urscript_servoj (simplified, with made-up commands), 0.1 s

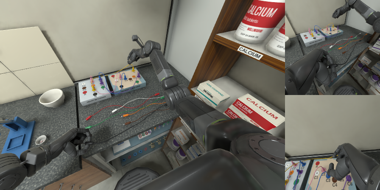R joints 59 11 -7 54 38 -63 28, 723 -183 174, 18 66 -73, 97 -26 0, 10, tips 17 29 107, 18 64 108, 7 43 74, -10 40 66, -22 39 59. L joints -2 49 -12 143 59 -63 46, 282 110 113, -17 -59 -79, -96 28 -1, 2, tips 18 -34 106, 19 -57 108, 7 -45 63, -10 -43 56, -22 -42 51. Torso joints 381. Base. Camera 65 -29 572, 62 -25 -74, -37 -93 0
right: servoj([1.0295, 0.1989, -0.1291, 0.9342, 0.6713, -1.1079, 0.4874])
right: rq_move(229)
right: set_thumb([0.017, 0.029, 0.107])
right: set_index([0.018, 0.064, 0.108])
right: set_middle([0.007, 0.043, 0.074])
right: set_ring([-0.010, 0.040, 0.066])
right: set_little([-0.022, 0.039, 0.059])
left: servoj([-0.0285, 0.8603, -0.2181, 2.5040, 1.0278, -1.1009, 0.8008])
left: rq_move(250)
left: set_thumb([0.018, -0.034, 0.106])
left: set_index([0.019, -0.057, 0.108])
left: set_middle([0.007, -0.045, 0.063])
left: set_ring([-0.010, -0.043, 0.056])
left: set_little([-0.022, -0.042, 0.051])
set_torso([0.381])
set_base([0.000, 0.000, 0.0000])

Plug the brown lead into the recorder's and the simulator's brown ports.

right: servoj([1.0314, 0.1982, -0.1294, 0.9302, 0.6710, -1.1059, 0.4864])
right: set_thumb([0.017, 0.030, 0.107])
right: set_middle([0.007, 0.044, 0.073])
right: set_ring([-0.010, 0.040, 0.065])
right: set_little([-0.021, 0.040, 0.059])
left: servoj([-0.1872, 0.8281, -0.2020, 2.4498, 0.8931, -0.9880, 0.7757])
left: rq_move(255)
left: set_thumb([0.018, -0.037, 0.104])
left: set_index([0.020, -0.052, 0.106])
left: set_little([-0.022, -0.042, 0.050])
set_base([0.000, 0.000, -0.0003])
